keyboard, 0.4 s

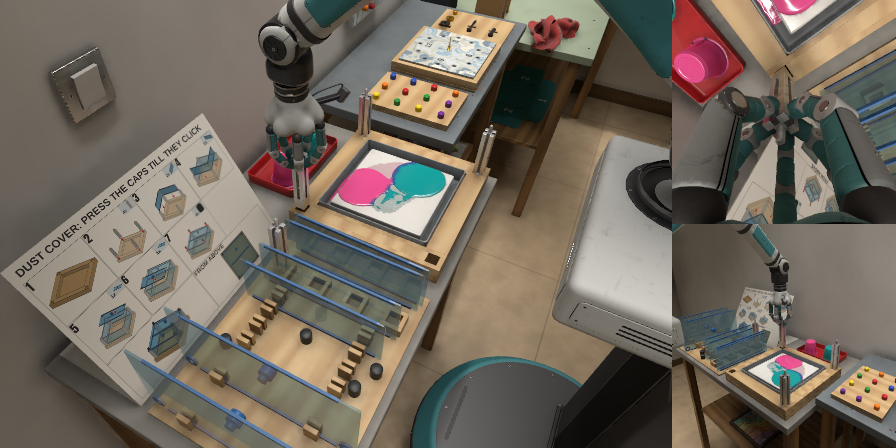R -72 613 737, 1 100 2, -46 3 -89, 16, tips 0 -20 146, 16 -4 146, 7 12 144, -6 12 145, -16 -4 145. Base. Camera 777, 0 73 68, 100 0 0

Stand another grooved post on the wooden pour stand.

> d1 f9 s1 z9 middle 1 0 0 ring -1 0 1 little 0 -1 -1
